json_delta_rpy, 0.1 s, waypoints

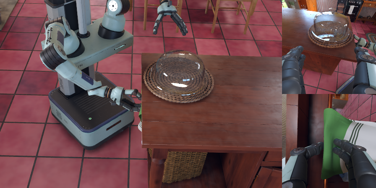R 655 -100 761, 86 51 -8, -6 -6 -100, 25, tips 0 -24 176, 15 23 178, -15 23 179. L 489 258 991, 71 -46 -53, -48 -87 11, 152, tips 0 92 177, 15 -91 178, -15 -91 178. Camera 1575 -1019 2022, -52 52 -68, 67 74 4

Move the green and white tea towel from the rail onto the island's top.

{"right": {"position": {"x": 0.0, "y": 0.0, "z": 2.5}, "rotation": {"roll": 0.1, "pitch": 0.0, "yaw": 0.2}, "grip": 0.11, "thumb": {"thumb_x": 0.0, "thumb_y": 4.0, "thumb_z": 1.0}, "index": {"index_x": 0.0, "index_y": -5.0, "index_z": 0.0}, "middle": {"middle_x": 0.0, "middle_y": -6.0, "middle_z": 0.0}}, "left": {"position": {"x": 0.0, "y": 0.1, "z": 0.0}}}
